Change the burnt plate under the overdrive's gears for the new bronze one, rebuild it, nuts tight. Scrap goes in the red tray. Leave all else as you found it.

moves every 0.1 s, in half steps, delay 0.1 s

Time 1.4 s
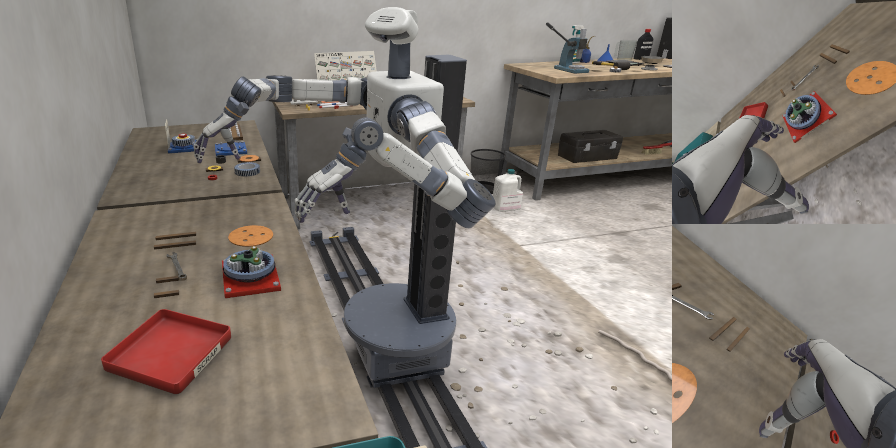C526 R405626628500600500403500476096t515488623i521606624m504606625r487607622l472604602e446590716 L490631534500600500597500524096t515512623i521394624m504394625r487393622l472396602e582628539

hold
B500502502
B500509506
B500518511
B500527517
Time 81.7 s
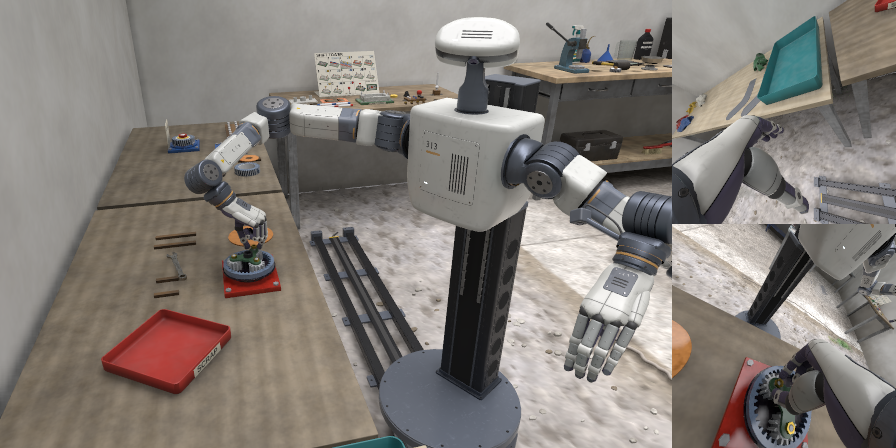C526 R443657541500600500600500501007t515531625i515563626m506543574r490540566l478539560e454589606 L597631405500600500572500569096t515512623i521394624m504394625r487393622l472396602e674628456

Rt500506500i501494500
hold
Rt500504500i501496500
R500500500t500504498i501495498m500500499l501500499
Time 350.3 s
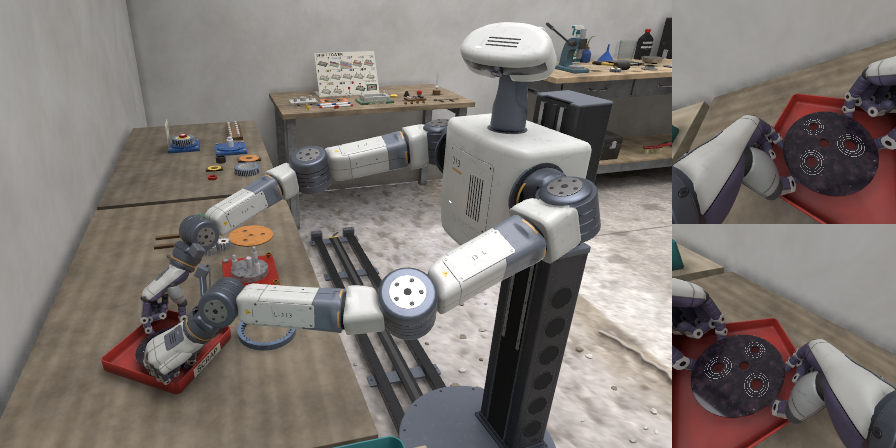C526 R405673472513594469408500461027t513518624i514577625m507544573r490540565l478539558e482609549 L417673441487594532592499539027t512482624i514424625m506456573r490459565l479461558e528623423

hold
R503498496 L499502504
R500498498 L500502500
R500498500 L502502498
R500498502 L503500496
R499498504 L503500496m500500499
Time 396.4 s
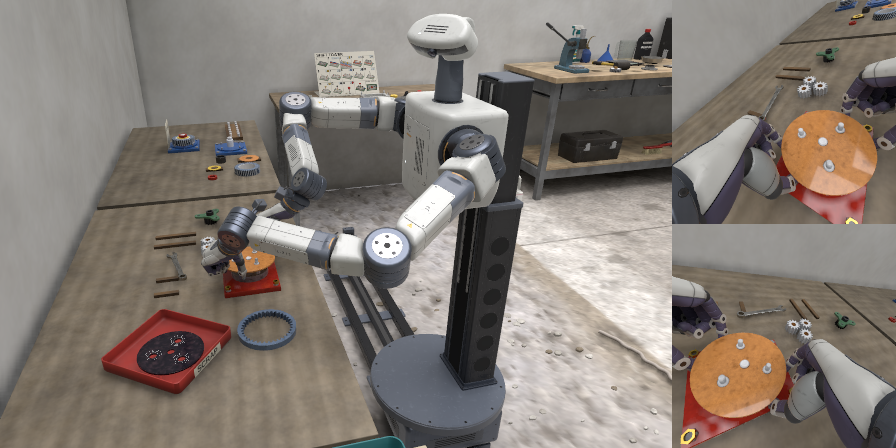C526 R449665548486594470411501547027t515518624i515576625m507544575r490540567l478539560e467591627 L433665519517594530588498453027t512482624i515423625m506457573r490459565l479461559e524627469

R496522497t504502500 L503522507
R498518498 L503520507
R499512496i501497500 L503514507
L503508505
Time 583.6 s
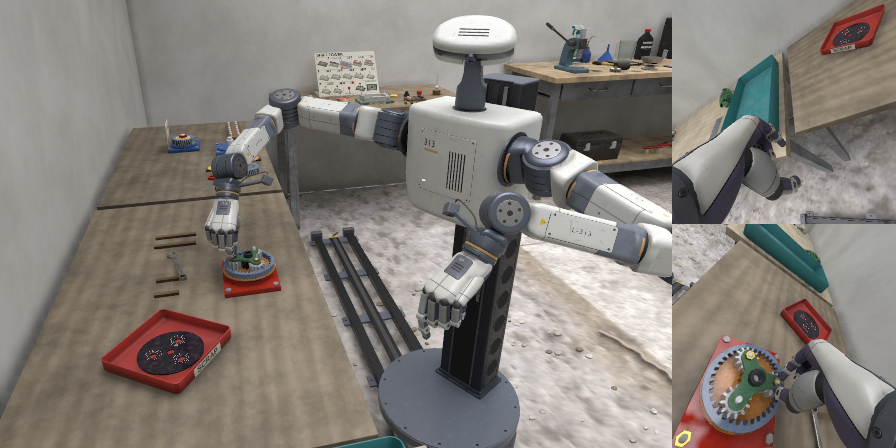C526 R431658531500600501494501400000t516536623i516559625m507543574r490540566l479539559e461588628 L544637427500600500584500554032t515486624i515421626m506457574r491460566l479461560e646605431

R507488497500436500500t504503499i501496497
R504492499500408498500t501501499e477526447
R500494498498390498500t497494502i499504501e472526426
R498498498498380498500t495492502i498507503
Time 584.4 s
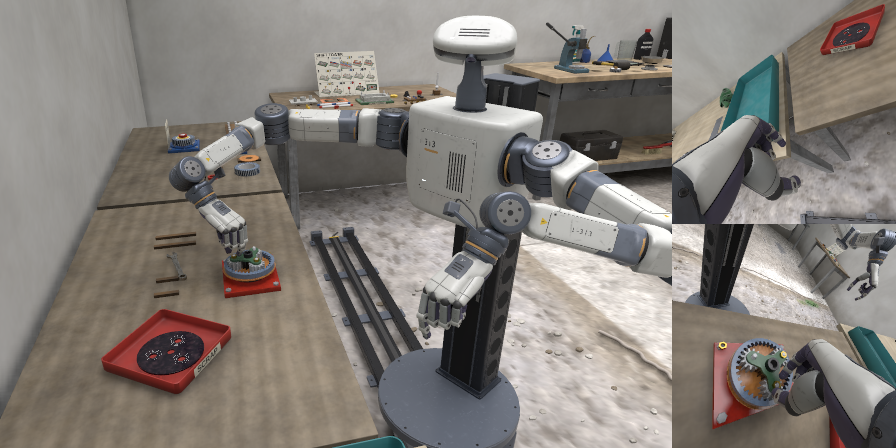C526 R432656531500600499595500468007t516531624i515562625m507543574r490540566l479539559e453593603 L544637427500600500584500554032t515486624i515421626m506457574r491460566l479461560e646605431

R498498500502376500500
R500498500502376500500
R500498500502376502500e508470432
R498498500502378502500e511450449
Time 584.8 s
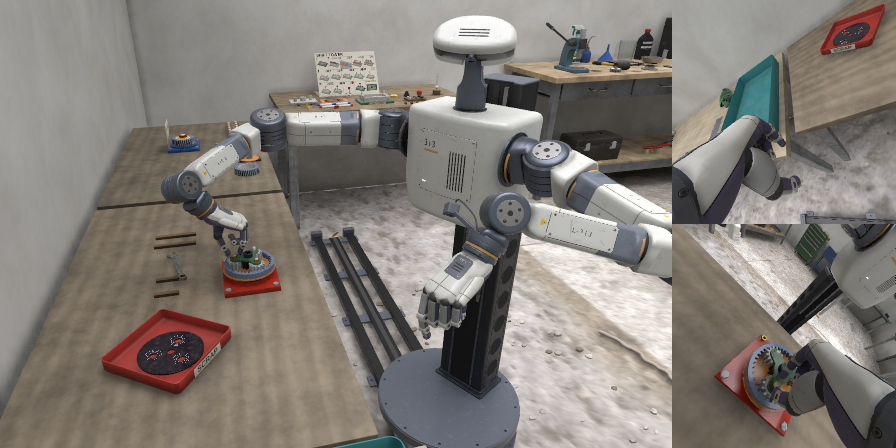C526 R433656531501600499587500550007t515531624i515563625m507543574r490540566l479539560e453592583 L544637427500600500584500554032t515486624i515421626m506457574r491460566l479461560e646605431

R498498502502376502500
R500498502502376500500
R500498500500376500500e502466511
R498498500500380500500
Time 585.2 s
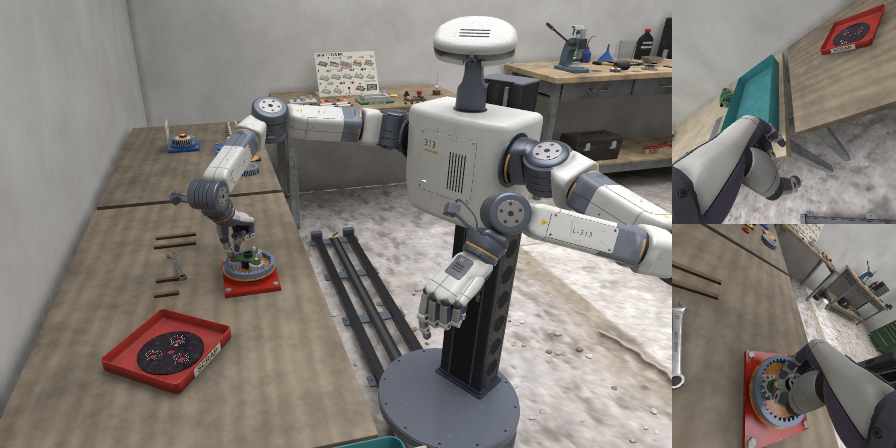C526 R432656531500600500520500598007t515531624i515563625m507543574r490540566l479539560e454584577 L544637427500600500584500554032t515486624i515421626m506457574r491460566l479461560e646606431

R500500500500380500500
R500500502500378500500
R500500502500376500500
R500498502500378500500
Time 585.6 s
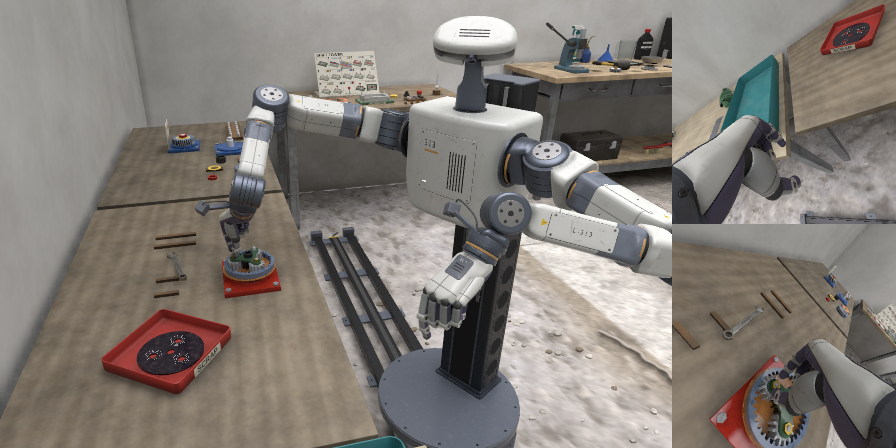C526 R432656531500600500441500581007t515531624i515563625m507543574r490540566l479539560e454578585 L544637427500600500584500554032t515486624i515421626m506457574r491460566l479461560e646606431

R500500500500376500500
R500500500500378500500e508522619
R500500500498378500500e515542628
R498500502498380500500
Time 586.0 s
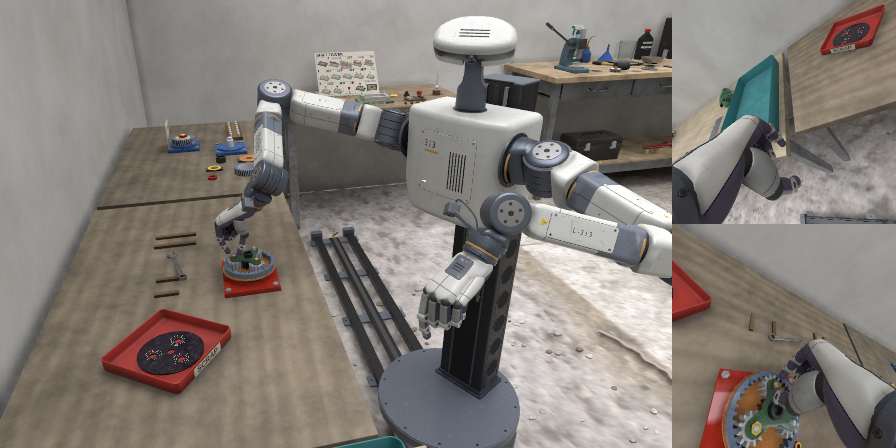C526 R432656531501600501400500509007t515531624i515563625m507543574r490540566l479539560e455578604 L544637427500600500584500554032t515486624i515421626m506457574r491460566l479461560e646606431

R498500502498384500500
R498502500498394500500
R498504500498404500500
R496506499498416500500
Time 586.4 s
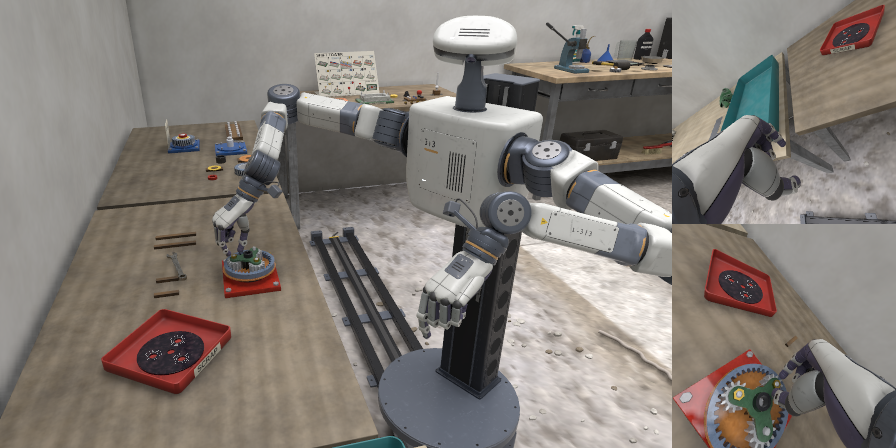C526 R433656531500600501422501437007t515531624i515563625m507543574r490540566l479539560e460584625 L544637427500600500584500554032t515486624i515421626m506457574r491460566l479461560e646606431

R496508501498430500500
R496506499498454500500
R498502500498478500500
hold
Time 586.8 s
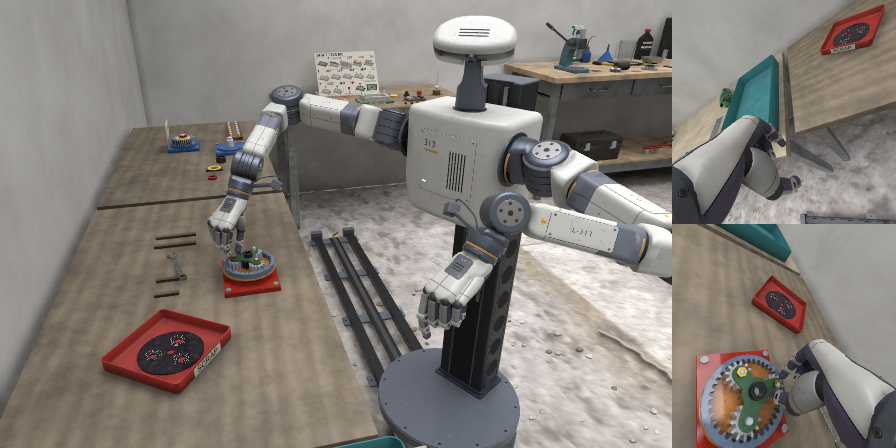C526 R432657531500600500454500411007t515531624i515563625m507543574r490540566l479539560e462586630 L544637427500600500584500554032t515486624i515421626m506457574r491460566l479461560e646606431

hold
hold
Rt500504500i501495500
hold
R500502502t500504500i501494500
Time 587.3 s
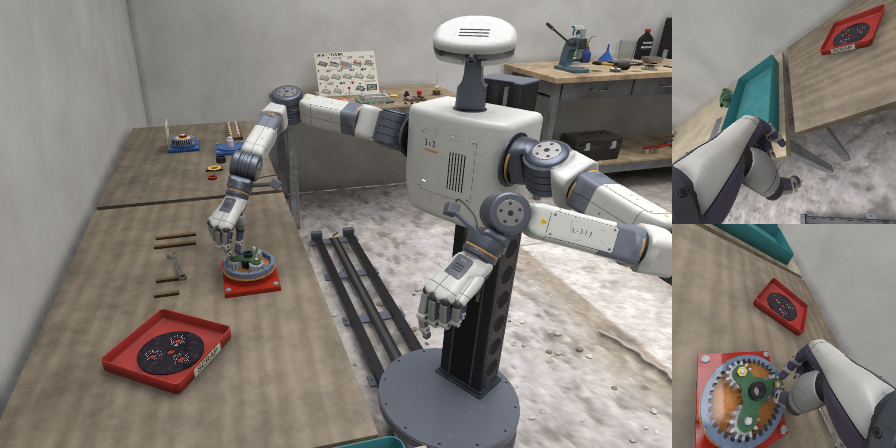C526 R432657531500600500455500411004t515533624i516561626m507543574r490540566l479539560e462586630 L544637427500600500584500554032t515486624i515421626m506457574r491460566l479461560e646606431

Rt499504500
Rt500501500i500498499
R500500500502500500500t500504499i501494498m500500498r500500499l500500499
Rt501505498i501493497m500500497r500500497l501500497
R500502500t500505498i501493498m500500497
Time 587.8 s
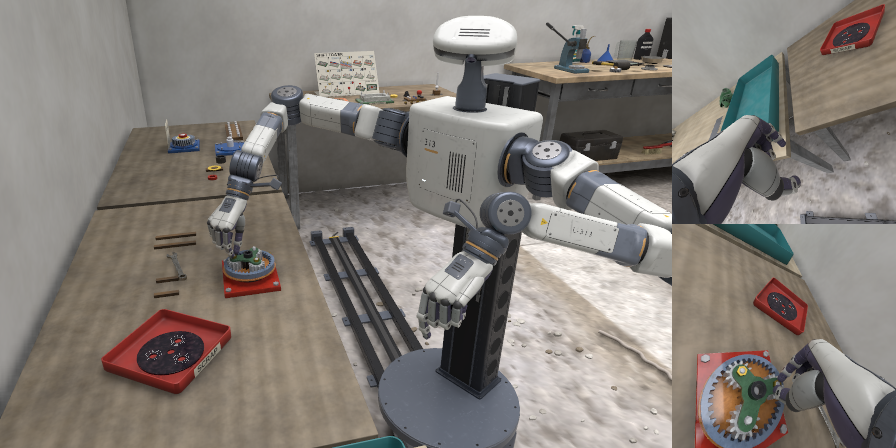C526 R432657531500600500455500411000t515537624i516556625m507543574r490540566l479539559e462586630 L544637427500600500584500554032t515486624i515421626m506457574r491460566l479461560e646606431

R500506500t500504499m500500497r500500497l501500497
R500510500t500504499i501495499m500500497r500500497l500500498
R500512502500506500500t501505499i501494498m500500497l500500498
R500514502500528500500m500500497r500500497l500501498
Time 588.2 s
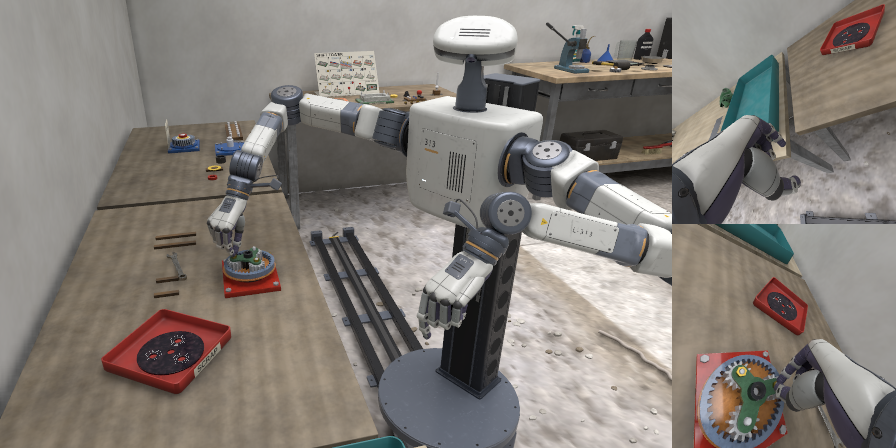C526 R432657531500600500455500411000t515540623i517552624m507544570r490540562l479539556e462586630 L544637427500600500584500554032t515486624i515421626m506457574r491460566l479461560e646605431

R502516502500552498500m500500497l501501498e495514493
R502516502502576498500t501504498i501496498m500500497r500501497l500501498e489530484
R500516502502592498500m500500497l500501498
R500516502500606498500
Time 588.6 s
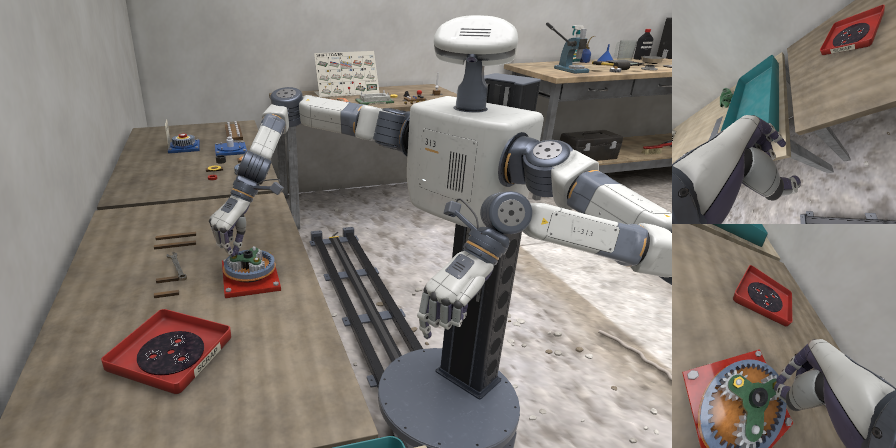C526 R432657531500600500430500428000t515540623i517552624m507544566r490540559l479540553e461588628 L544637427500600500584500554032t515486624i515421626m506457574r491460566l479461560e646605431

R502516502500616498500m500501498r499501499l500501499
R502516502502622500500
R502516500502624498500e472490382
R502516500502626498500r500501499e479494377
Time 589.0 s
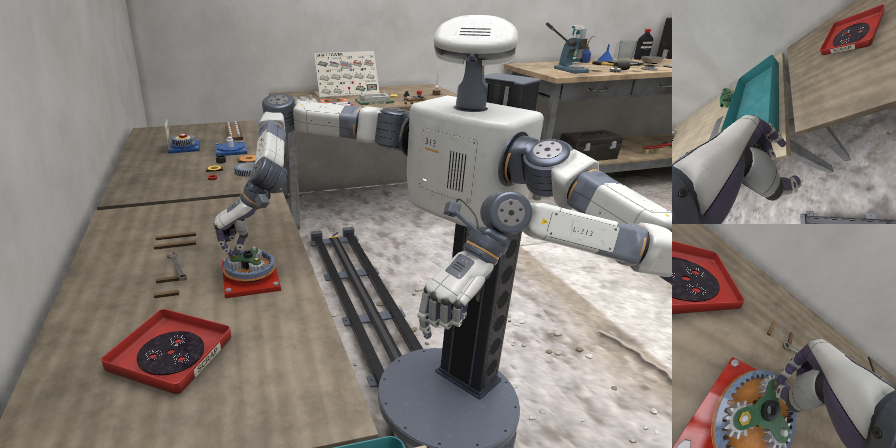C526 R432657531500600499400500495000t515540622i517551623m507545563r490541557l478541552e455590614 L545637428500600500584500554032t515486624i515421626m506457574r491460566l479461560e646605431

R502516500502626498500e487502388
R502516498502624498500e494504393
R502516498502624498500e502480403
R502516498502624498500e508468406
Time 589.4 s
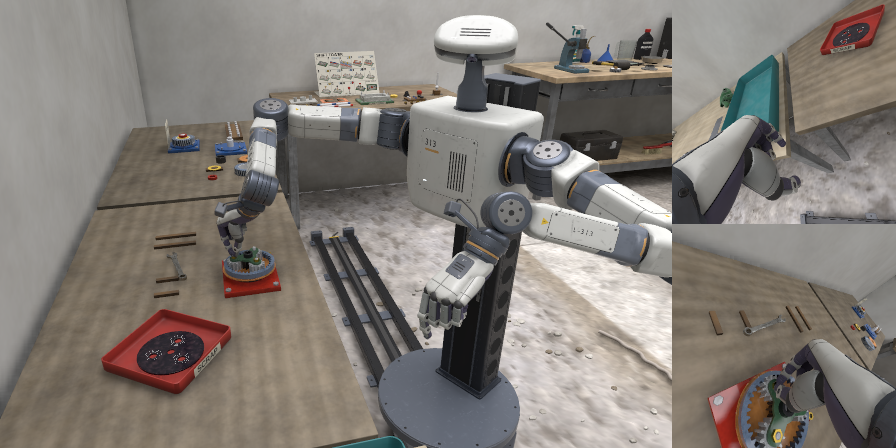C526 R432657531500600499431500572000t515540622i517551623m507545563r490542556l478541551e452588593 L545637428500600500584500554032t515486624i515421626m506457574r491460566l479461560e646606431

R500516498502626500500e509488426
R500516498500624500500e502526452
R500516498500622500500
R498516498498622498500
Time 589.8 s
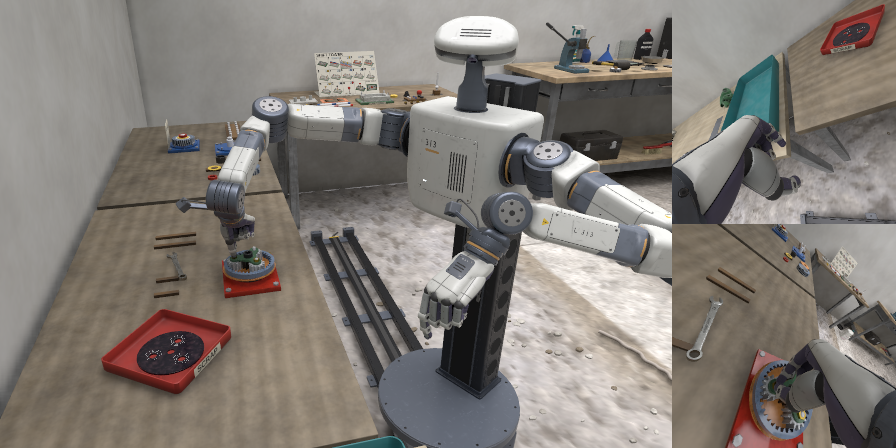C526 R433657531499600500508500600000t515540622i517552623m507545563r490542556l478541551e454586579 L545637427500600500584500554032t515486624i515421626m506457574r491460566l479461560e646606431

R498516498500624498500
R498516498500624500500
R498516500500624500500
R498516500498626500500
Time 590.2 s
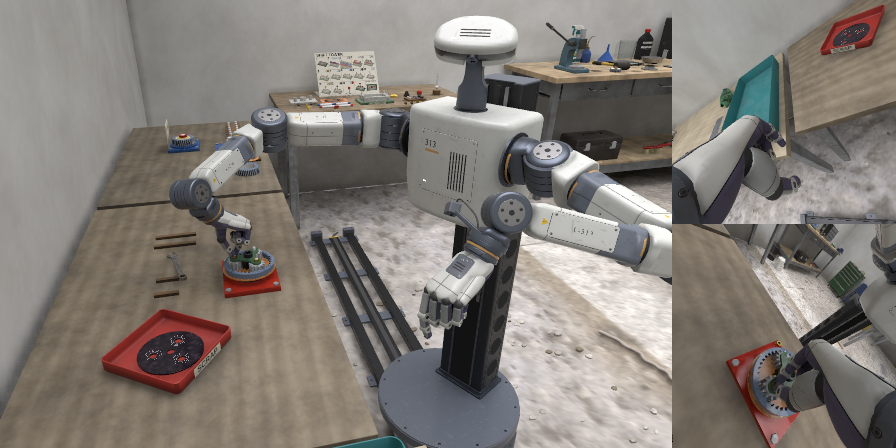C526 R433657531500600501578500562000t516540622i517552623m507545563r490542556l478541551e453592580 L545637427500600500584500554032t515486624i515421626m506457574r491460566l479461560e646606431

R496516499498624500500e496510584 Le500500500
R496516499500624500500e503502600
R496518501500626500500e507500611
R496518501500624498500
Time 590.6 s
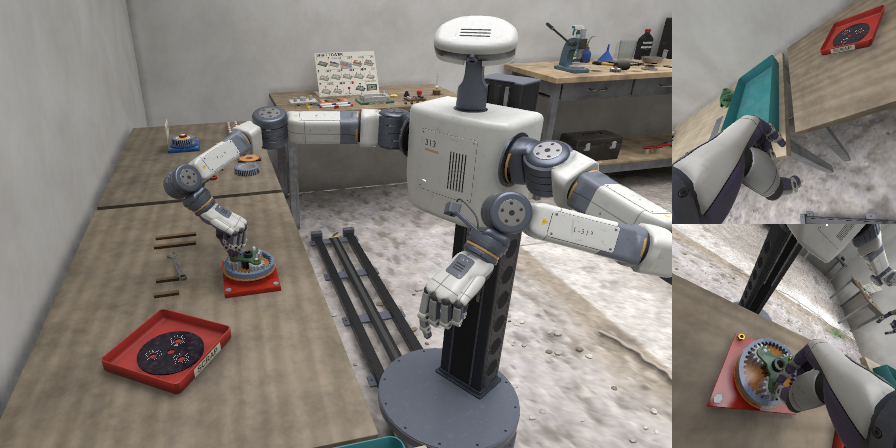C526 R433657530499600500598501482000t516539622i518551623m507545563r490542556l478541551e452593595 L545637427500600500584500554032t515486624i515421626m506457574r491460566l479461560e646606431

R495518503500624498500
R495518503500622500500
R495518505500614500500
R495518505498600500500
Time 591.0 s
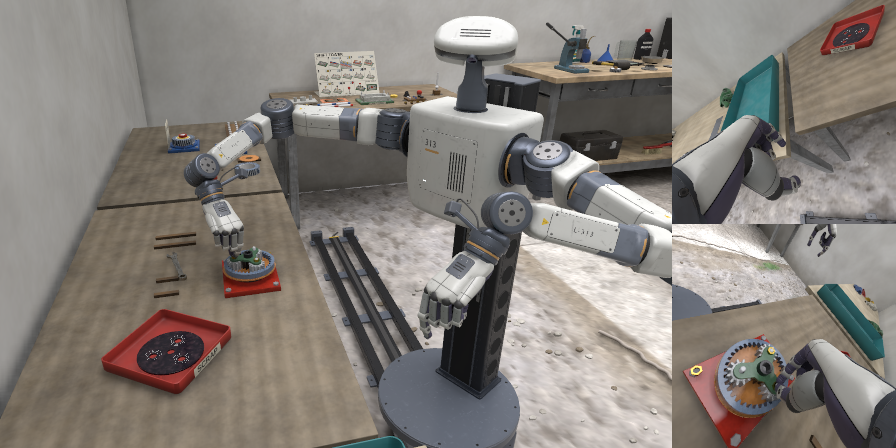C526 R433657530500600501554501416000t513539622i518552623m507545563r490542556l478541551e456592617 L545637427500600500584500554032t515486624i515421626m506457574r491460566l479461560e646606431

R497518506498584500500
R497516506500562500500
R499516506500534498500e507492515
Re502492502
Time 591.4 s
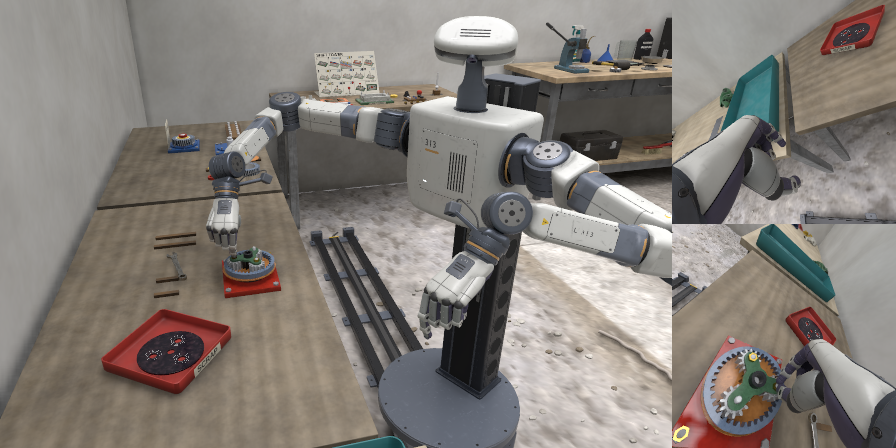C526 R432657530499600500499500400000t512539622i518551623m507545563r490542556l478541551e460590628 L545637427500600500584500554032t515486624i515421626m506457574r491460566l479461560e646606431

hold
hold
R498502500500500500500
hold
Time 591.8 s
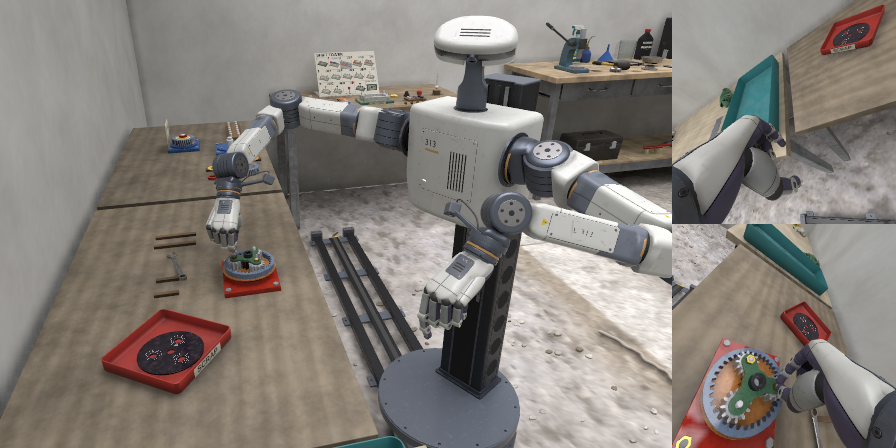C526 R432657530500600499494499400000t512540622i518551623m507545563r490542556l478541551e461589628 L545637427500600500584500554032t515486624i515421626m506457574r491460566l479461560e646606431

hold
Ri500496499r500501499l500500499
Rt502505499
R500500500
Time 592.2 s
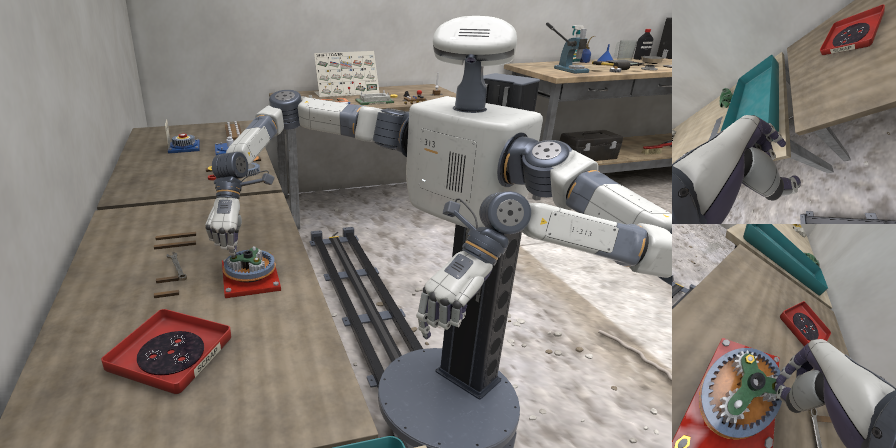C526 R432657530500600499494499400000t514539622i517551623m507545563r490542556l478542551e461589628 L544637427500600500584500554032t515486624i515421626m506457574r491460566l479461560e646606431

hold
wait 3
Rt502502499i500499499m500500501r500500502l500500501
Rt502496501i499506501m500498504r500498506l501499503
Rt501491502i498512502m500498507r500496507l501498507
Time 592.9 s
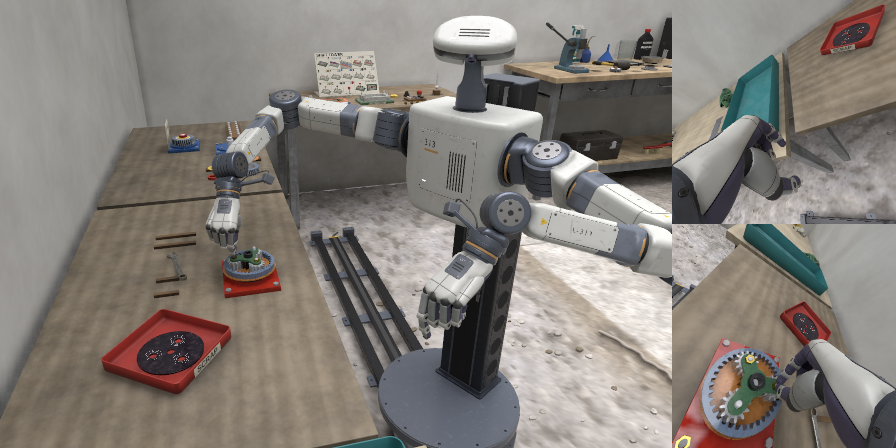C526 R432657530500600499494499400000t514539623i517551624m507545564r490543557l478541551e461589628 L544637427500600500584500554032t515486624i515421626m506457574r491460566l479461560e646606431

Rt501490502i498512502m499499508r500498507l501498505
Rt501491501m499500506
Rm500501504r500501503l500500502
Rt500499500l500500502
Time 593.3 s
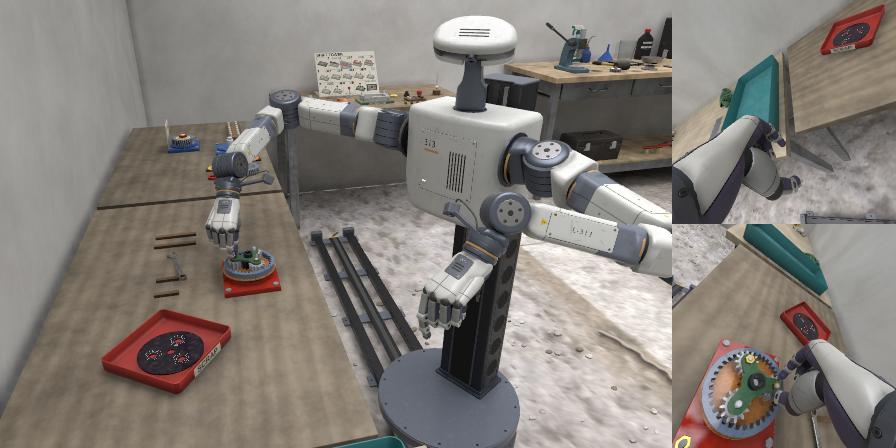C526 R432657530500600499494499400009t515529624i515563626m506543573r490540564l479539557e461589628 L544637427500600500584500554032t515486624i515421626m506457574r491460566l479461560e646606431

hold
Rl500500502
hold
R500498502502500500500
R501492506502496500500
R506488511502470500500
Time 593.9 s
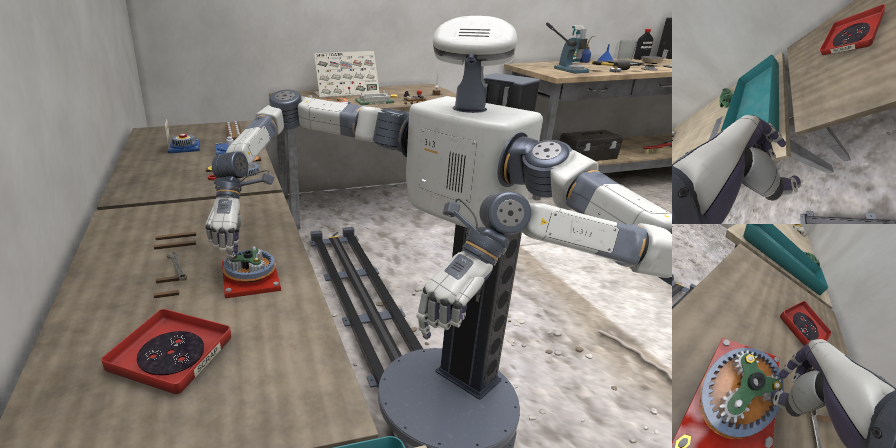C526 R432657530500600500494500400010t515529625i515564626m507544574r490540566l478539560e461589628 L544637427500600500584500554032t515486624i515421626m506457574r491460566l479461560e646606431

R509488516500438500500
R513490516500408498500
R515494519500392498500
R519498519500382500500
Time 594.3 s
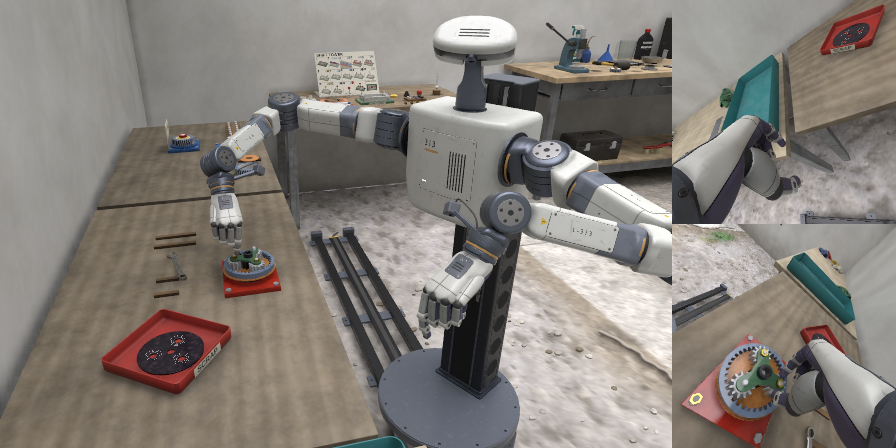C526 R434655534500600500538500408010t515529625i515564626m507544574r490540566l478539560e460590626 L544637427500600500584500554032t515486624i515421626m506457574r491460566l479461560e646606431

R521500522500376500500
R521502522500374498500
R518502523502374498500
R518502523502376500500
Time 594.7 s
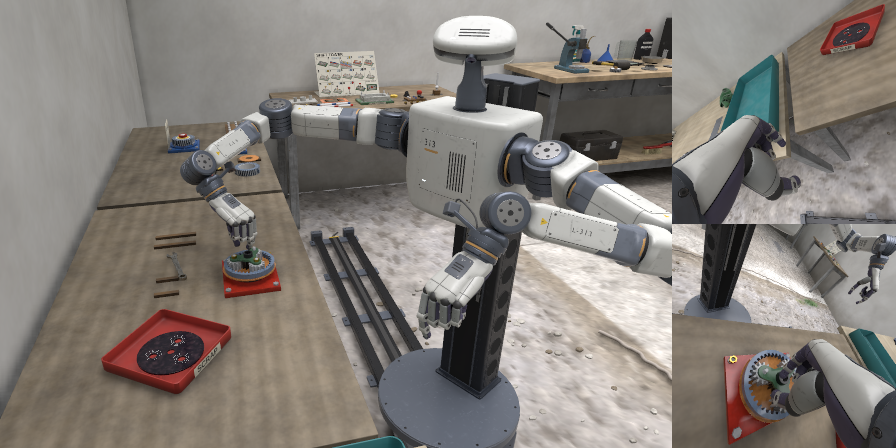C526 R438655538500600499594500466010t515529625i515564626m507544574r490540566l478539560e455592612 L544637427500600500584500554032t515486624i515421626m506457574r491460566l479461560e646606431

R518500523502376500500e489490431
R518502523502376500500e495488448
R518502523502376500500e497474457
R518502523502376502500e501456470
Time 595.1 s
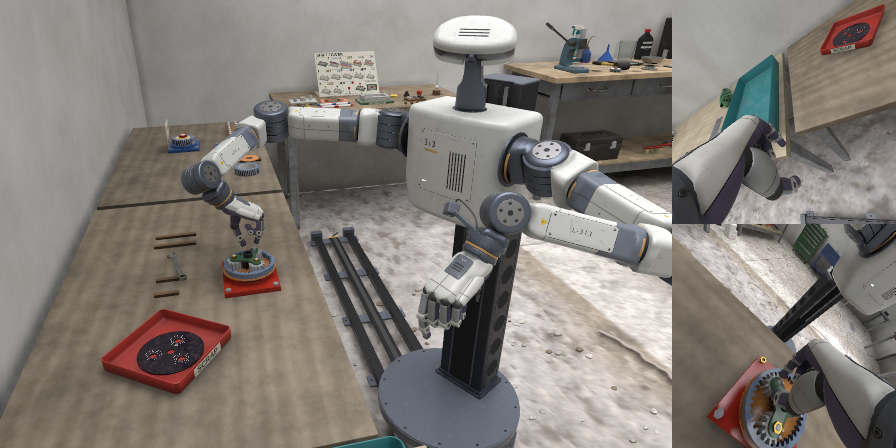C526 R442655543500600499588500548010t515529625i515564626m507544574r490540566l478539560e453591600 L544637427500600500584500554032t515486624i515421626m506457574r491460566l479461560e646605431

R516500523502376502500e503454482
R518498523502374502500e507448497
R518500523502378500500e507460509
R518502523502376500500e507470530
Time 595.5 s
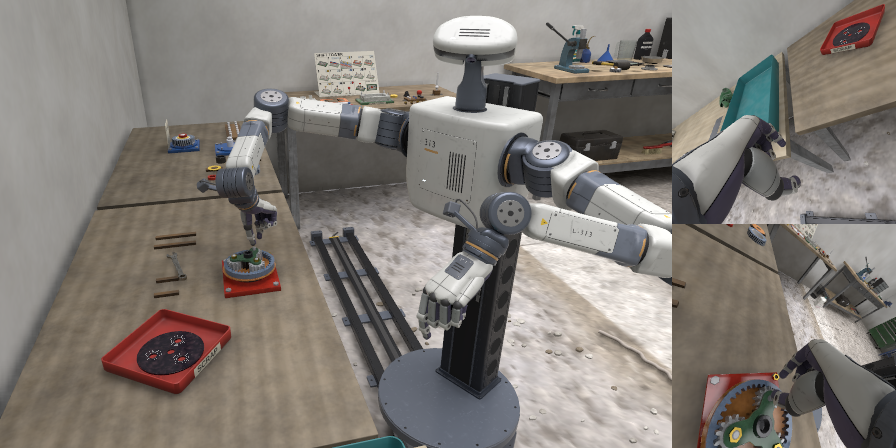C526 R445655547500600499522501598010t515529625i515564626m507544574r490540566l478539560e453582596 L544637427500600500584500554032t515486624i515421626m506457574r491460566l479461560e646606431

R518504523502378498500e506488548
R518506523500378498500
R518512523500384500500
R517524519500396500500
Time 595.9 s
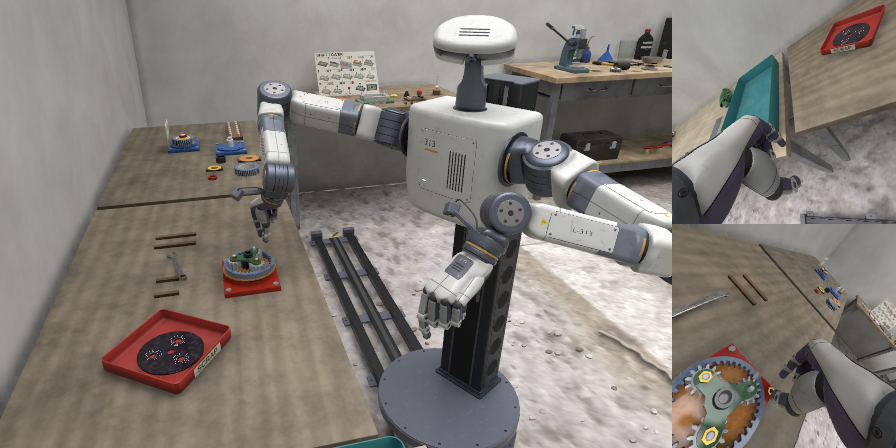C526 R449656552501600500442500581010t515529625i515564626m507544574r490540566l478539560e455579605 L544637427500600500584500554032t515486624i515421626m506457574r491460566l479461560e646605431

R514542515500418500500
R507550509500446500500e508538546
R503546505500474500500e502540523
R500532502
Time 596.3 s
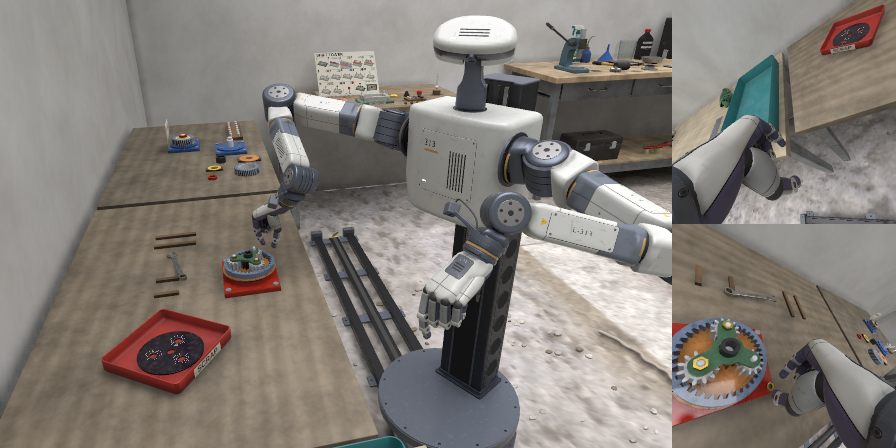C526 R451664555500600500410500543010t515529625i515564626m507544574r490540566l478539560e457583617 L544637427500600500584500554032t515486624i515421626m506457574r491460566l479461560e646606431

R500516500
hold
hold
hold
hold
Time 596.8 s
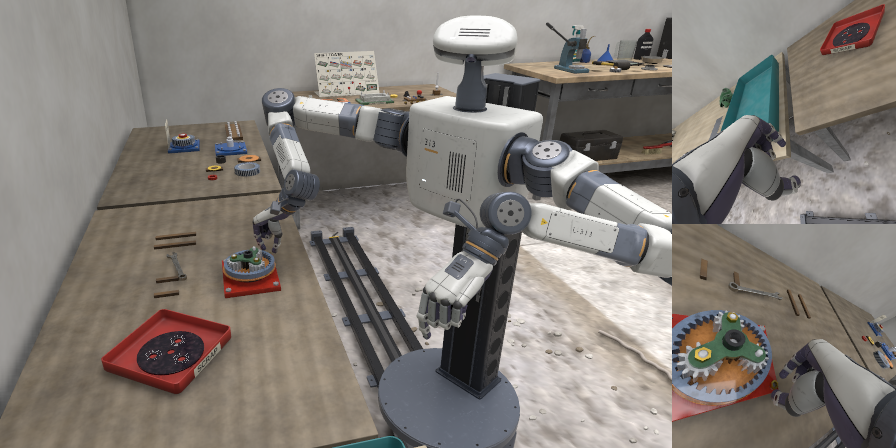C526 R451667555500600500409500542010t515529625i515564626m507544574r490540566l478539560e457587618 L544637427500600500584500554032t515486624i515421626m506457574r491460566l479461560e646605431

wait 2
R500506500500504500500
R498514498500508500500
R498518498500510500500
R499516496500510502500
